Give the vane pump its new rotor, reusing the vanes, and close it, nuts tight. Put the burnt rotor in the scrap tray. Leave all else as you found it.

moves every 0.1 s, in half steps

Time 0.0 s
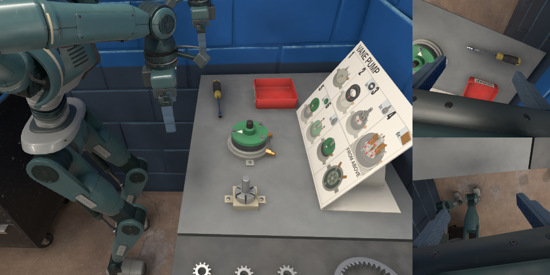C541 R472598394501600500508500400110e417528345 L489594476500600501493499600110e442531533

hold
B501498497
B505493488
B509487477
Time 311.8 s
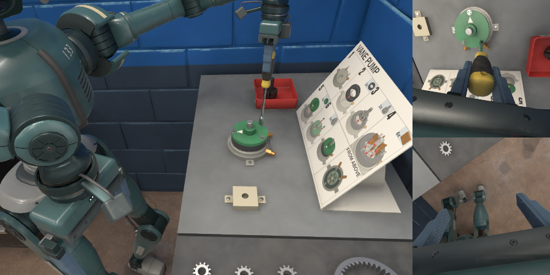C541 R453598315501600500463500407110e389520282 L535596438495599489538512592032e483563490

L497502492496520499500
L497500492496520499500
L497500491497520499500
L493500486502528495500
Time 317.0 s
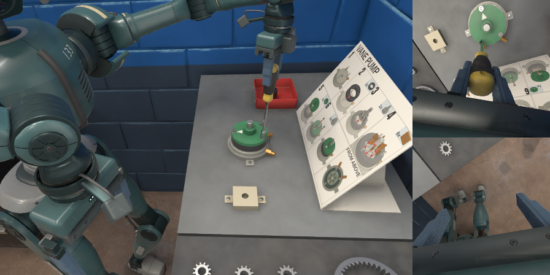C541 R453598315501600500463500407110e389520282 L534596421496600494565508576032e489561480

L487500483509552490500
L487500483509562490500
L492500490507566495500
L497500497502568499500
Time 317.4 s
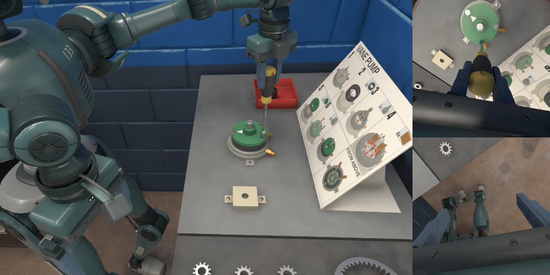C541 R453598315501600500463500407110e389520282 L532596418500600500592500539032e490560477

L498500501500568500500
L498500501500570500500e500498500
L498500501500572500500
L498500501500568500500
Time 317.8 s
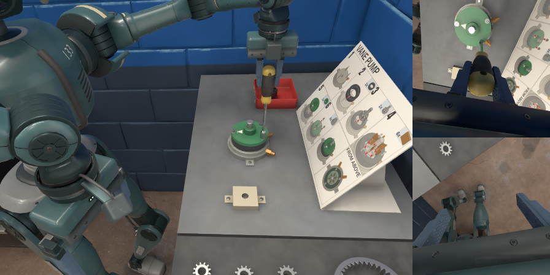C541 R453598315501600500463500407110e389520282 L532596418500600500600500491032e490560477

L498500501500544500500
L497500499500520500500
hold
hold
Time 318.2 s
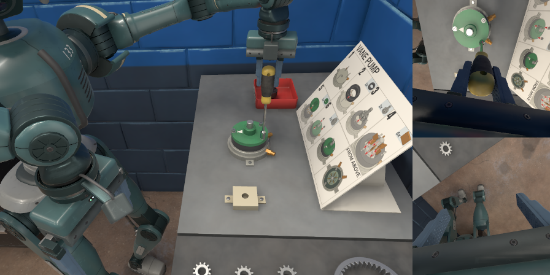C541 R453598315501600500463500407110e389520282 L532596418500600500598500479032e490561477

L498500501500494500500
L500500500500484500500
L500490500500486500500
L498478501500492500500
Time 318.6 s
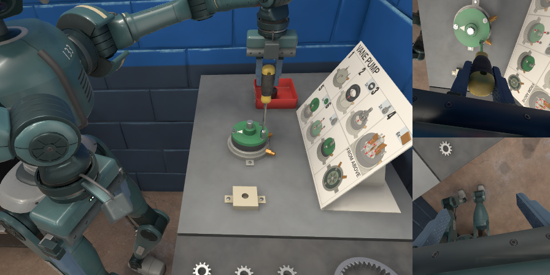C541 R453598315501600500463500407110e389520282 L532595418500600500599500487032e490560477

L494456507499486503500
L488442513497472503500e491464505
L476456522496448506500e481464524
L467480531495428508500e477484541
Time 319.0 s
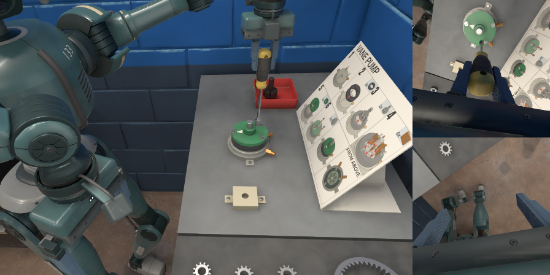C541 R453598315501600500463500407110e389520282 L528586421497600497598503517032e488555479

L459494539496412512500e474502550
L456500542497404514500e472508551
L462508535498414513500e472512546
L470516528498432513500e476514539
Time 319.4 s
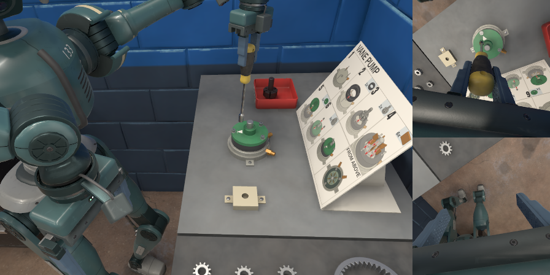C541 R453598315501600500463500407110e389520282 L519586429492599491567512573032e482556490

L481522518499458509500
L491524510499478504500
L497516503
hold
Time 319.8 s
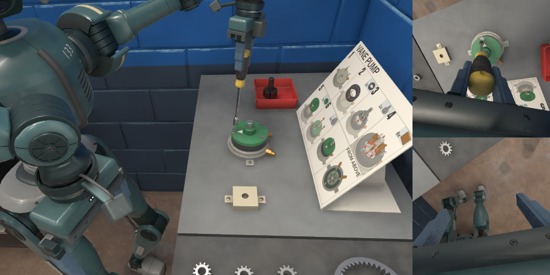C541 R453598315501600500463500407110e389520282 L517591431490599489554514583032e479558494

L500500500
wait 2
L497506503
L495514504
L497518503
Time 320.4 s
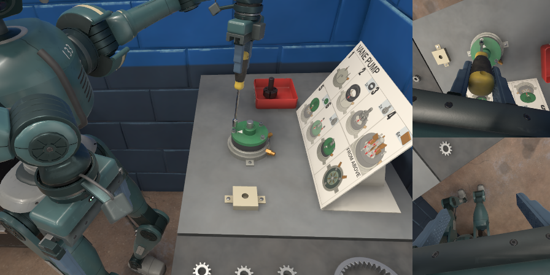C541 R453598315501600500463500407110e389520282 L516593432490599489555514583032e479559495

L499516503
L498514501
L499512498
L497508497
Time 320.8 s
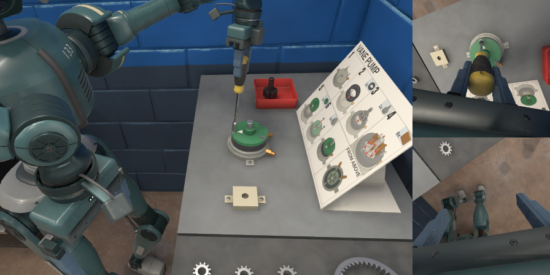C541 R453598315501600500463500407110e389520282 L516595432490599490555514583032e478560496

L496504495500504500500
L493504494500508500500
L493504492498510501500
L493506492498512501500
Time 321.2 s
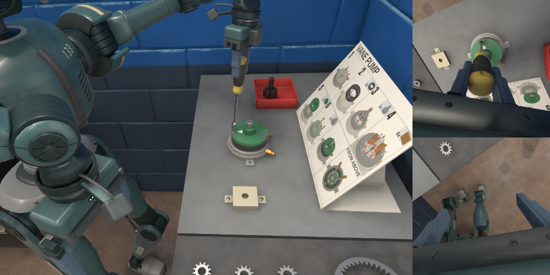C541 R453598315501600500463500407110e389520282 L515595431491599491560513579032e479560496

L495506493498516501500
L496506495496518501500
L496508495496518501500
L495508493496520501500
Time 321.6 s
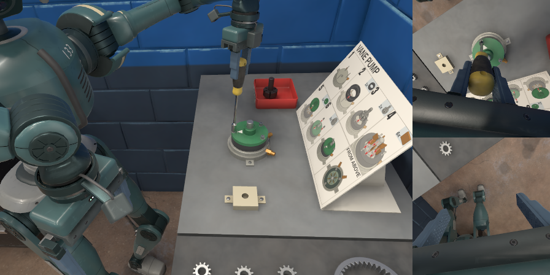C541 R453598315501600500463500407110e389520282 L515596430492599492570511571032e479561495

L495502493497520499500
L490500491502528495500
L487500488505538490500
L484500487507552489500e504488492
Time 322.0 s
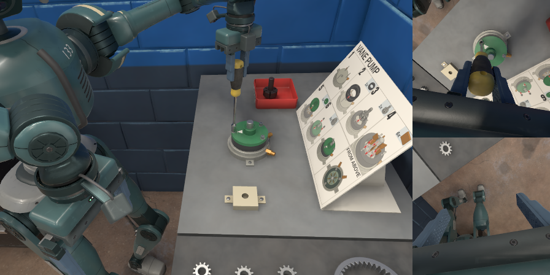C541 R453598315501600500463500407110e389520282 L513596428497600496585505552032e480560494

L484500487507562489500
L491502493506566493500
L497502497501568497500
L498502501500570500500
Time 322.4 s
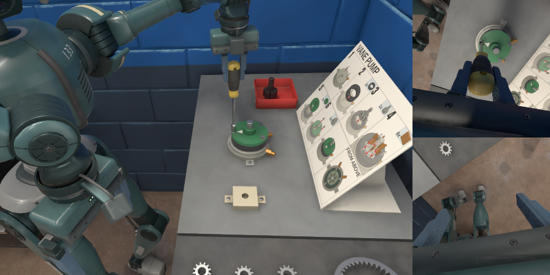C541 R453598315501600500463500407110e389520282 L511596427500600500600500506032e481559493

L498502501500570500500
L498502501500572500500
L498502501500568500500
L498502501500544500500
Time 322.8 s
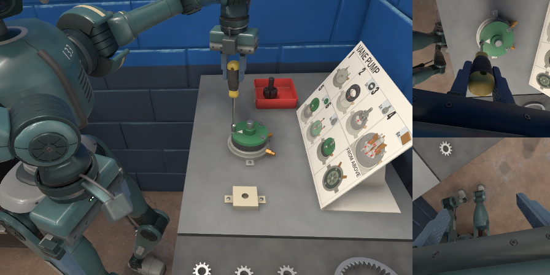C541 R453598315501600500463500407110e389520282 L511596427500600500592500461032e481561493

L498502501500520500500
Le498494501
hold
L497502499500506500500
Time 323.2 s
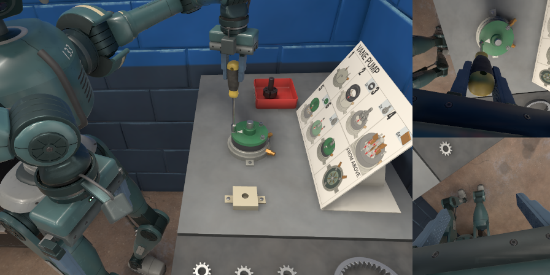C541 R453598315501600500463500407110e389520282 L511596427500600500591500458032e481560493

L497502499500504500500
L500502500500494500500
L500500500500484500500
L500494500500486500500
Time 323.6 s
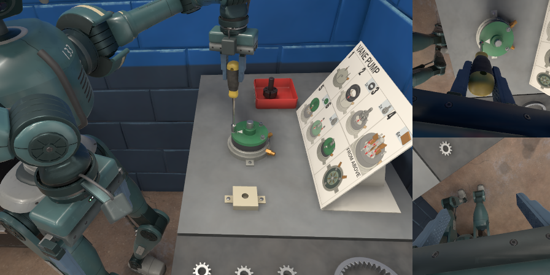C541 R453598315501600500463500407110e389520282 L511596427500600500593500464032e481560493

L500486500
L499482503498498501500
L498484505498498501500
L497494520496494499500
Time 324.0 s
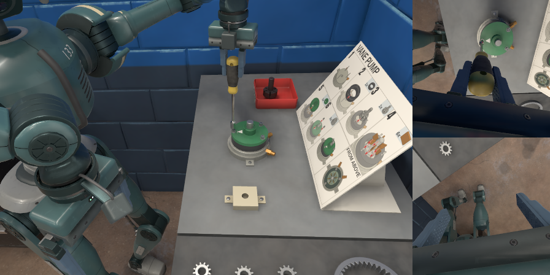C541 R453598315501600500463500407110e389520282 L510593428500600499594500466032e481559493

L492508541492490501500
L486520567487486500500
L481526588481480501500
L478530602478476504500
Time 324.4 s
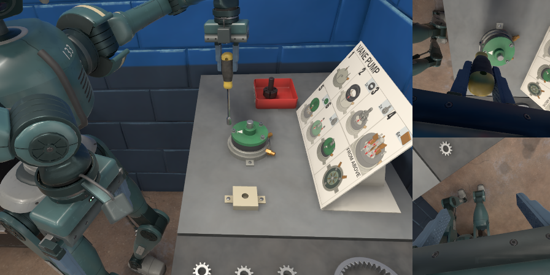C541 R453598315501600500463500407110e389520282 L507598444500599487598497479032e468565507

L476532609478476504500
L475536607478478504500
L477536600479478506500
L481534582483482506500e413524525
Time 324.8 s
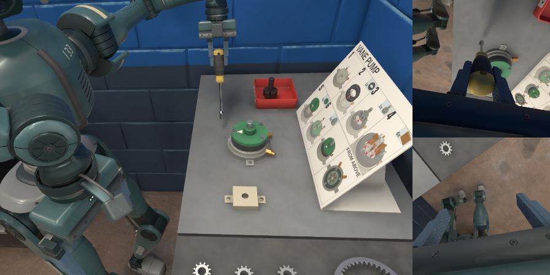C541 R453598315501600500463500407110e389520282 L501606467500595470600499496032e442572520

L488532560489486504500e441520513
L494524536494492502500
L498518518
L499520509
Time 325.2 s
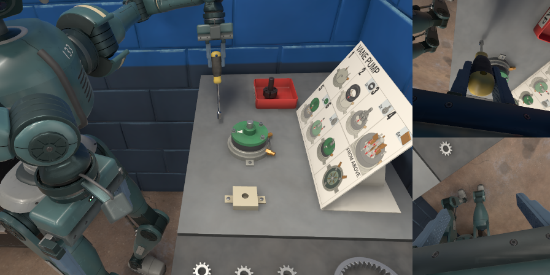C541 R453598315501600500463500407110e389520282 L500611473500594467600500501032e433574522

L500522511500498500500
L499520522
L500518534504500501500
L499520545509500501500
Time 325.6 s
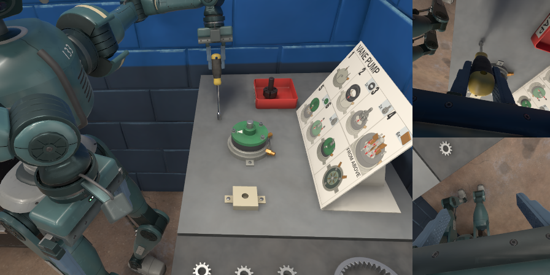C541 R453598315501600500463500407110e389520282 L500615479501594467600500502032e430575523

L499526556511500500500
L501534559513500502500
L500542564517498500500
L499548562517500500500e485504501
